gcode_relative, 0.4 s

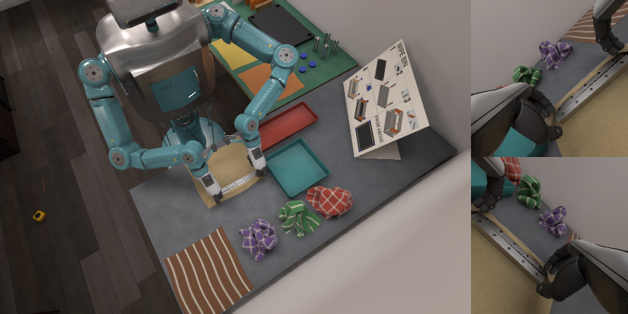R 567 -75 804, -5 0 -100, 100 -1 -5, 29, tips 15 25 124, 21 69 125, 4 69 125. L 568 116 803, -5 0 -100, -100 2 5, 29, tips 15 -25 124, 21 -69 125, 4 -69 125. Base. Camera 912 -132 1781, -40 19 -90, 51 86 -5

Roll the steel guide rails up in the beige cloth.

T1 G91 G1 X0.1 Y-0.1 Z2.0 A0.0 B1.5 C1.0 S33.6
T1 M100 (thumb) -0.1 -3.7 0.0
T1 M100 (index) 0.0 2.9 0.0
T1 M100 (middle) 0.0 3.2 0.1
T2 G91 G1 X1.0 Y-0.2 Z2.0 A0.0 B1.0 C-1.0 S33.4
T2 M100 (thumb) -0.2 3.0 0.0
T2 M100 (index) 0.0 -3.1 0.0
T2 M100 (middle) 0.0 -3.2 0.0
